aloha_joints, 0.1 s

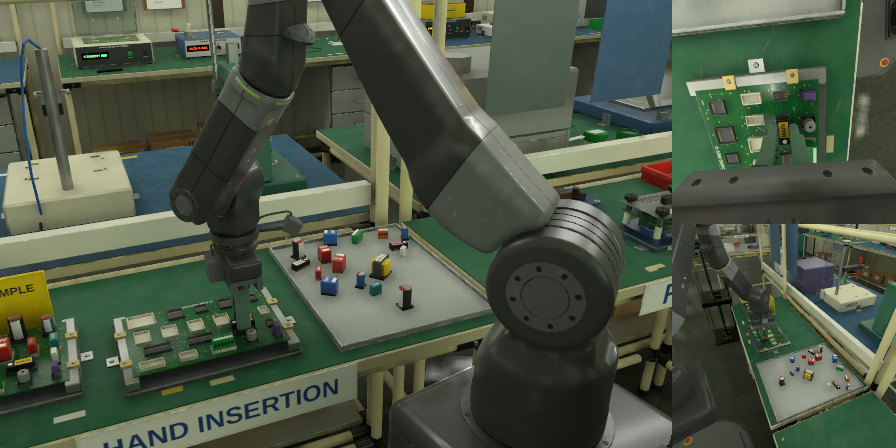R joints -30 49 97 0 35 129, 488 168 49, 0 0 -100, -99 17 0, 14. Torso joints 497. Camera -296 487 588, 77 -48 -42, -53 -85 -1
[-0.516, 0.852, 1.685, 0.001, 0.606, 2.257, 0.12, 0.497]

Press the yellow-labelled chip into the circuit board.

[-0.515, 0.870, 1.684, 0.002, 0.589, 2.257, 0.00, 0.497]
